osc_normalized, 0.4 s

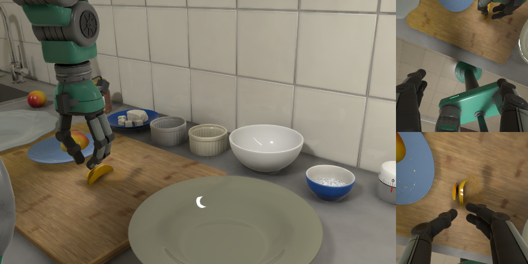R 566 -191 74, 0 0 -100, -38 -93 0, 15, tips 0 -17 146, 12 15 147, -12 15 147. L 435 -31 250, 0 0 -100, -40 -91 0, 126, tips 0 75 145, 12 -74 147, -12 -74 147. Camera -93 -395 377, 93 -1 -37, -2 -100 -3

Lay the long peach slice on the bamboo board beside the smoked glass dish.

[0.006, -0.011, -0.183, 0.001, -0.004, 0.013, 0.76, 0.000, 0.000, 0.000, 0.000, 0.000, 0.000, 0.000, 0.000, 0.000, 0.000, 0.000, 0.000, 0.000, 0.000, 0.000, -1.00, 0.000, 0.000, 0.000, 0.000, 0.000, 0.000, 0.000, 0.000, 0.000]
